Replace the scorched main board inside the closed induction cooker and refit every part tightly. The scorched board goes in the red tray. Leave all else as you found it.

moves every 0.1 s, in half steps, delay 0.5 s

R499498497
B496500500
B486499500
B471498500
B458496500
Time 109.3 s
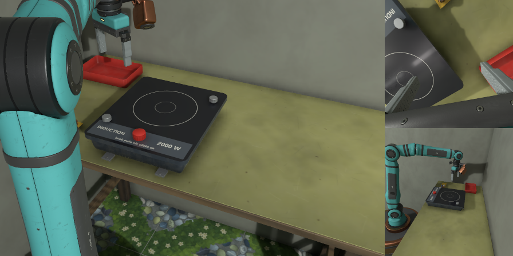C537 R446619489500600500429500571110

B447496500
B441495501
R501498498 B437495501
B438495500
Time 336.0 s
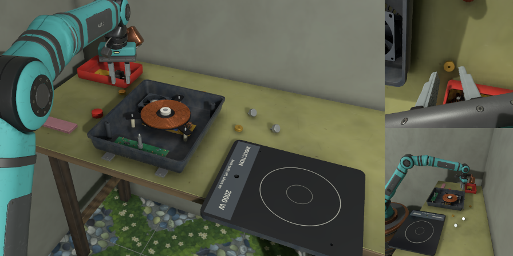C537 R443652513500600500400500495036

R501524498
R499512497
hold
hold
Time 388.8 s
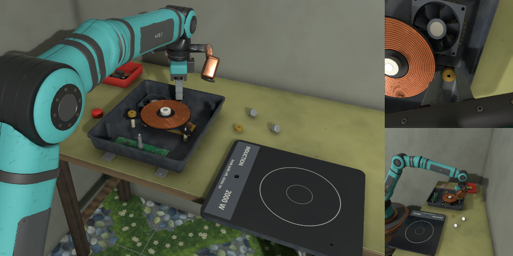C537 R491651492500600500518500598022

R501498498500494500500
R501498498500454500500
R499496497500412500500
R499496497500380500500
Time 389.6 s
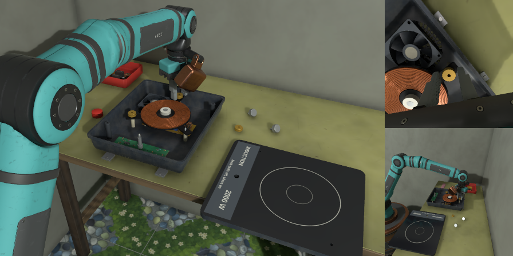C537 R491652492500600500571500570031

R499496497500370500500
R499496497500368500500
R499498497500368500500
R501498498502368501500
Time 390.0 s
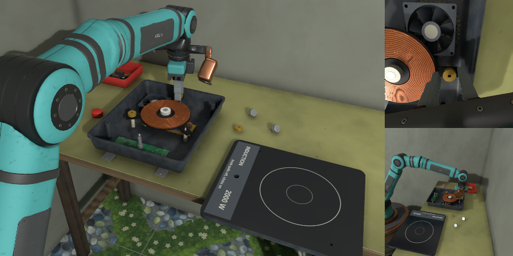C537 R491651492500600500493500600031

R501496496502370501500
R501496496502370501500
R499496497500370500500
R499496497500368500500
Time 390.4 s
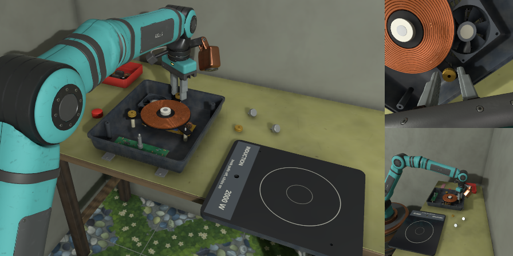C537 R491651492500600499429501571031

R499496497500368500500
R501496496500368500500
R501496498500370500500
R501498498499370502500
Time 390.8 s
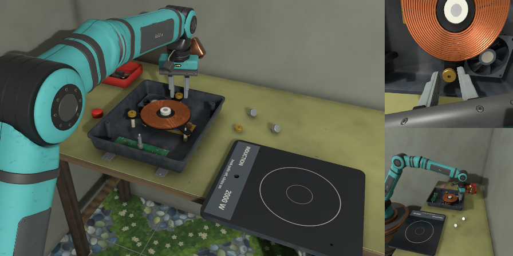C537 R491651492500600500401500487031

R501498498499370502500
R501498498500368500500
R499496497500368500500
R499496497500368500500
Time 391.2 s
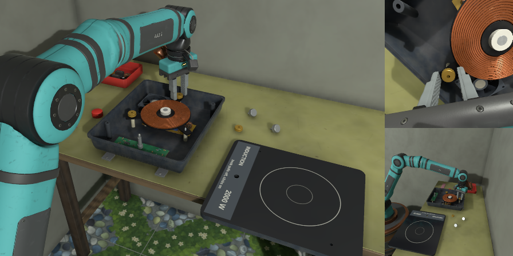C537 R491651492501600500434500425031

R499496497500372500500
R501496498500406500500
R501496498500450500500
hold
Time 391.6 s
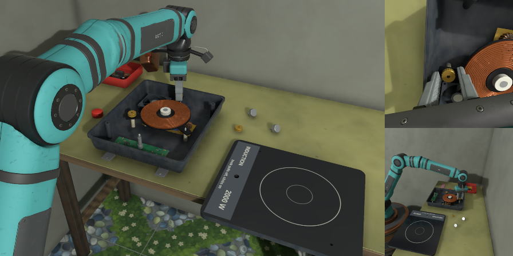C537 R491652492500600500509500400031

hold
hold
R499498497500500500469
hold
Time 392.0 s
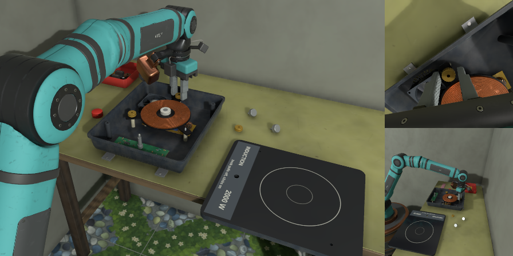C537 R491651492500600500578500438031

hold
hold
R500498496500518500500
R500498496500560500500
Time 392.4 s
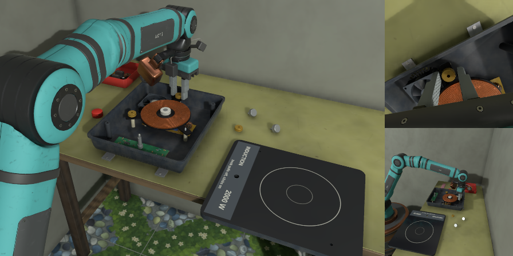C537 R491651492500600500580500440027

R500498496500600500500
R500498496500624500500
R500498496500630500500
R500498496500632500500
R500498496500632500500
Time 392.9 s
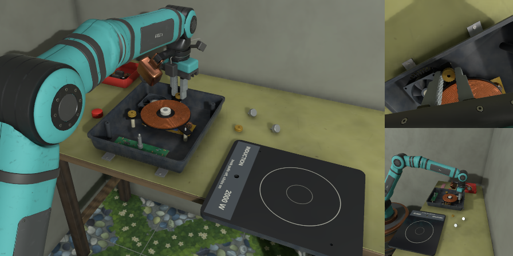C537 R491651492500600500579500438023

R500498496500632500500
R500498496500632500500
R500498496500632500500
R500498496500632500500
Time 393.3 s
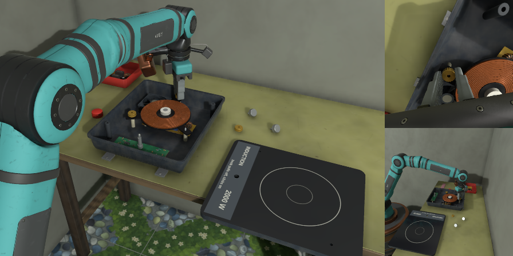C537 R491651492500600500513500401023

R500498496500632500500
R500498496500632500500
R500498496500632500500
R500498496500632500500
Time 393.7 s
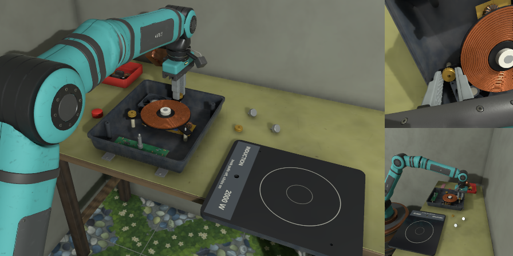C537 R491651492500600500437500422023

R500498496500632500500
R500498496500632500500
R500498496500632500500
R500498496500632500500
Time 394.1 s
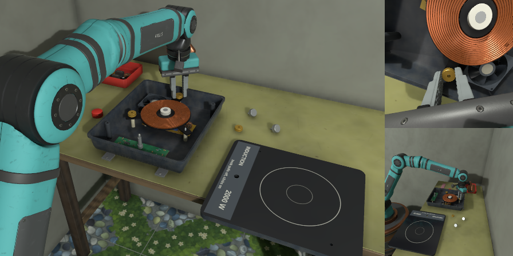C537 R491651492500600500400500493023

R500498496500632500500
R500498496500616500500
R500498496500588500500
R500498496500562500500
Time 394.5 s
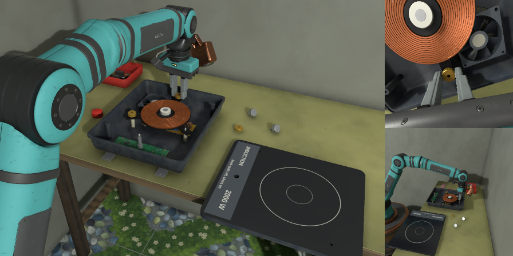C537 R491651492500600500420500560023

R500498496500548500500
R500498496500546500500
R500498496500546500500
R500496496500546500500
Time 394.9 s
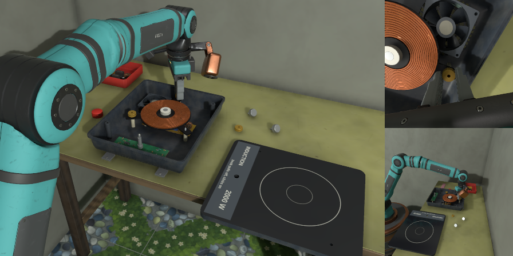C537 R491652492500600500493500600023

R500496496500544500500
R500496496500544500500
R500496496500544500500
R500496496500544500500
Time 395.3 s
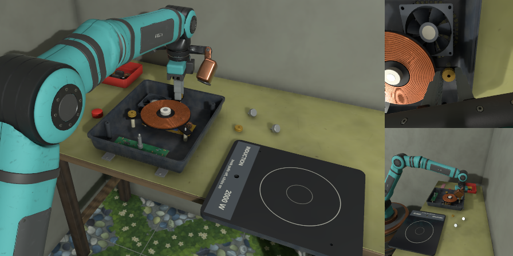C537 R491652492500600500524500597023

R500496496500544500500
R500496496500544500500
R500496496500544500500
R500496496500546500500
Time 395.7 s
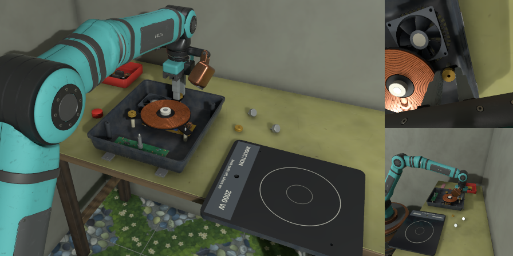C537 R491652492500600500547500588023

R500496496500546500500
R500496496500546500500
R500496496500544500500
R500496496500544500500
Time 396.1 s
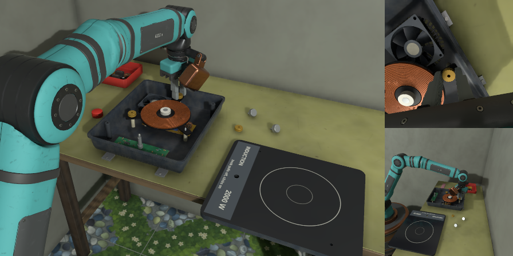C537 R491652492500600500571500570023

R500496496500544500500
R500496496500540500500
R500496496500530500500
R500496496500522500500
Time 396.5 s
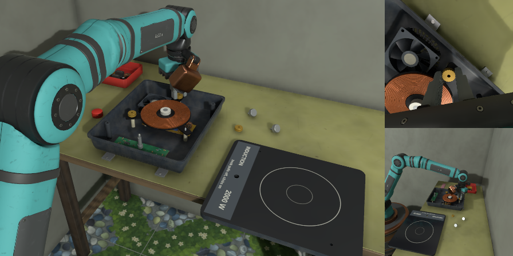C537 R491652492500600500588500548023

R499496497500518500500
R499496497500518500500
R501496498500516500500
R501496498500516500500
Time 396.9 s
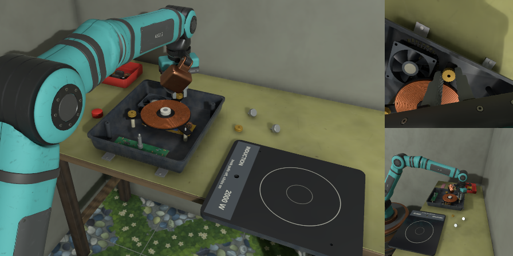C537 R491652492500600500596500527023

R501496498500516500500
R499496497500516500500
R499496497500516500500
R499496497502514501500
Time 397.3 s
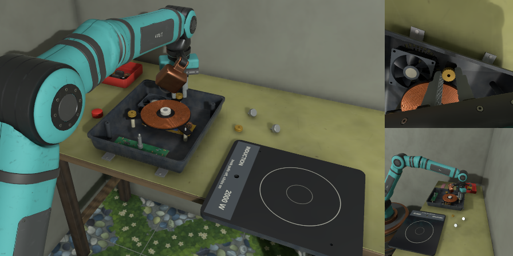C537 R491652492500600500599500515023

R499496497502514501500
R501496496500520500500
R501496496500532500500
R501496498500532500500
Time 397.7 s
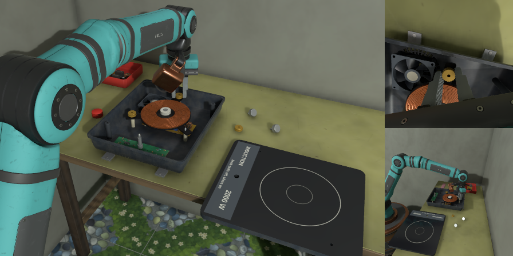C537 R491652492500600499600500506022

hold
R501496498500510500500
hold
hold
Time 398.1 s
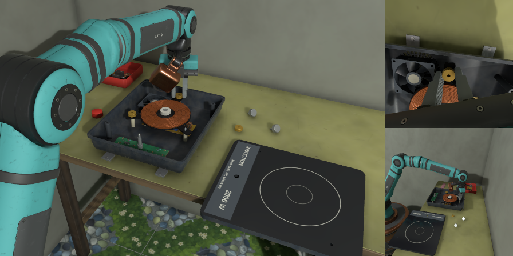C537 R491652492500600500600500497022

hold
R501496498500502500510
R501498498500502500509
hold
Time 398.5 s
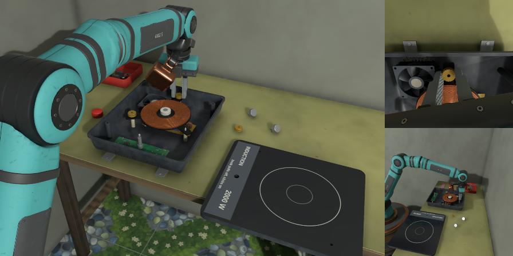C537 R491652492500600500599500483022

R499498497
R499496497500476500500
R499496497502432501500
R500496496502394501500
R500496496500376500500
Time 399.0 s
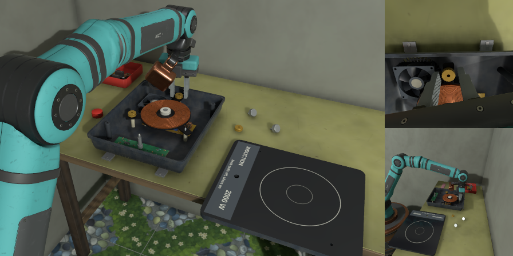C537 R491652492500600499598500482031

R501496498500372500500
R501498498500372500500
R501498498500372500500
R499496497501372498500
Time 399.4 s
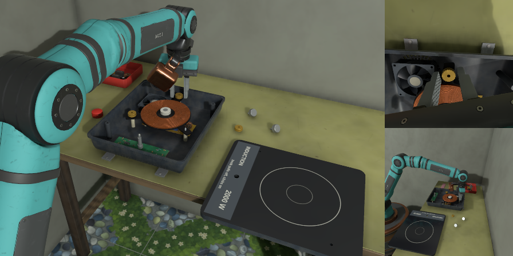C537 R491652492500600500600500506031

R499496497503370499500
R499496497502370501500
R501496496500372500500
R501496498500372500500
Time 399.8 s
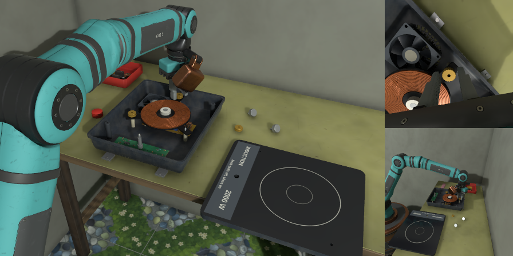C537 R491652492500600499566501575031

R499498497500372500500
R499498497502372501500
R499498497502372501500
R501496498502370501500
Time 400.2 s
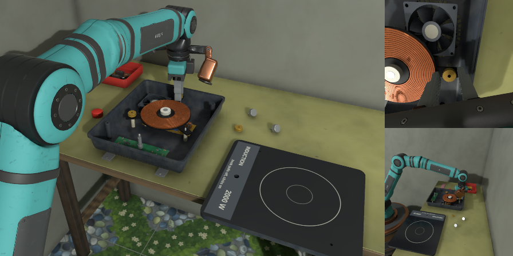C537 R491652492500600500491500600031

R501496498500372500500
R501496498500402500500
R500496496500446500500
hold
